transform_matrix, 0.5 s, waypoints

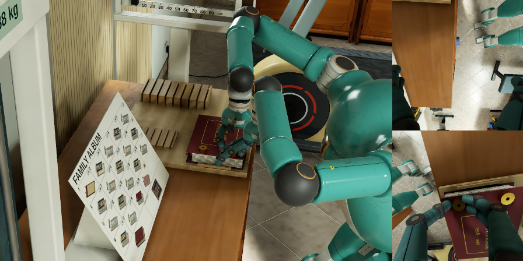R 400 -128 74, 0 0 -100, 92 -38 0, 23, tips 0 -21 145, 12 16 145, -12 24 147. L 381 69 149, 1 -1 -100, -96 29 -1, 126, tips 0 100 127, 12 -101 130, -12 -100 130. Base. Camera 752 1389 1104, -13 -84 -53, -99 12 5
right matrix: 0.384 0.923 0.003 0.400 0.923 -0.384 0.000 -0.128 0.001 0.003 -1.000 0.074; gripper: 0.023; thumb: 0.000 -0.021 0.145; index: 0.012 0.016 0.145; middle: -0.012 0.024 0.147
left matrix: -0.289 -0.957 0.007 0.381 -0.957 0.288 -0.008 0.069 0.005 -0.009 -1.000 0.149; gripper: 0.126; thumb: 0.000 0.100 0.127; index: 0.012 -0.101 0.130; middle: -0.012 -0.100 0.130
base: 0.000 0.000 0.000

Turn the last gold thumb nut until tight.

right matrix: 0.345 0.938 0.001 0.397 0.938 -0.345 -0.002 -0.145 -0.002 0.001 -1.000 0.112; gripper: 0.024; thumb: 0.000 -0.020 0.145; index: 0.012 0.018 0.145; middle: -0.012 0.023 0.147
left matrix: -0.288 -0.957 0.007 0.381 -0.957 0.288 -0.007 0.069 0.005 -0.009 -1.000 0.149; index: 0.012 -0.101 0.129; middle: -0.012 -0.101 0.130
